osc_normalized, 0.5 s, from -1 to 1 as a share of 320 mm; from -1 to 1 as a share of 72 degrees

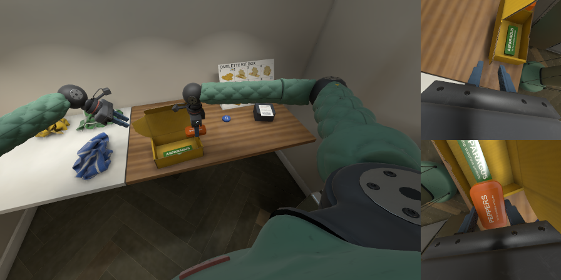R 697 -262 152, 5 -1 -100, 96 -29 5, 57. L 838 30 215, -7 -61 -79, -99 14 -2, 34. Camera 137 -40 717, 60 -33 -73, -48 -88 0

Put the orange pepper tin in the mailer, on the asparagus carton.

[0.022, 0.201, -0.211, -0.005, -0.001, 0.092, 0.09, 0.001, 0.006, -0.001, 0.000, 0.000, 0.001, 0.39]
